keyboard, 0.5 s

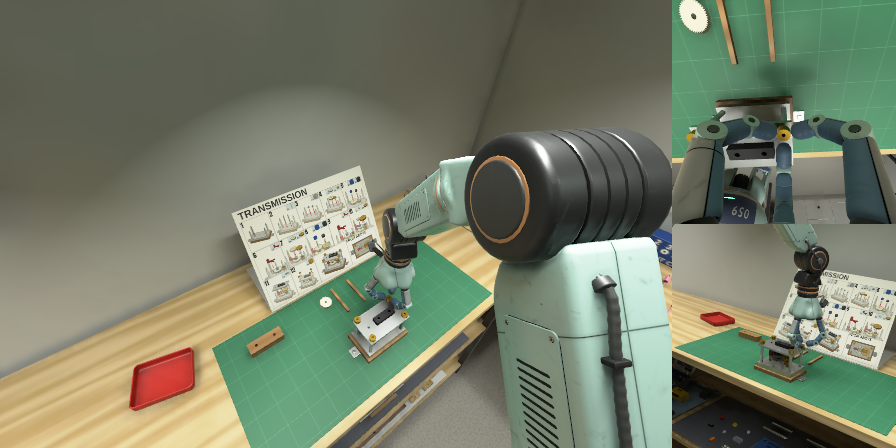R 137 633 432, 0 100 0, 100 0 3, 19, tips 0 -17 132, 15 8 132, -15 9 132. Base. Camera 724, 0 66 75, 100 0 0

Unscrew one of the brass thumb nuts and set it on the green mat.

> f2 s1 e62 x10 thumb 0 6 0 index -4 -2 0 middle 5 -1 0
